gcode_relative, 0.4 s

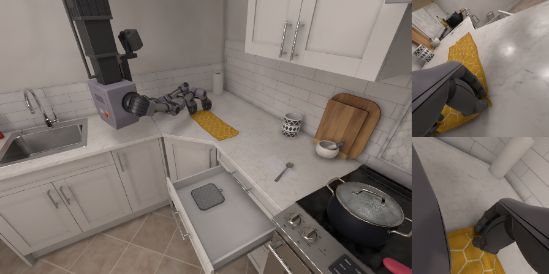R 744 -52 305, 0 0 -100, 93 37 0, 9, tips 15 34 124, 22 59 125, 5 58 125, -11 55 122, -31 59 109. L 603 -9 305, 0 -1 -100, 20 98 -1, 7, tips 15 -35 124, 21 -56 126, 5 -57 125, -11 -55 122, -30 -56 110. Base. Camera -436 -1213 1052, 60 59 -53, 69 -72 -3

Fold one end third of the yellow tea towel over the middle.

T1 G91 G1 X-1.3 Y-0.3 Z-0.1 A0.0 B0.0 C0.0 S0.0
T1 M100 (thumb) 0.0 5.0 0.1
T1 M100 (index) -0.4 -5.3 0.4
T1 M100 (middle) 0.0 -6.4 0.3
T1 M100 (ring) 0.5 -5.7 -0.8
T1 M100 (little) 1.1 -5.3 0.1
T2 G91 G1 X0.0 Y-1.5 Z0.2 A0.0 B0.0 C0.0 S0.0
T2 M100 (thumb) 0.0 -6.7 0.1
T2 M100 (index) -0.6 7.3 -1.5
T2 M100 (middle) 0.0 6.2 0.2
T2 M100 (ring) 0.5 6.0 -0.8
T2 M100 (little) 1.2 5.7 -0.9
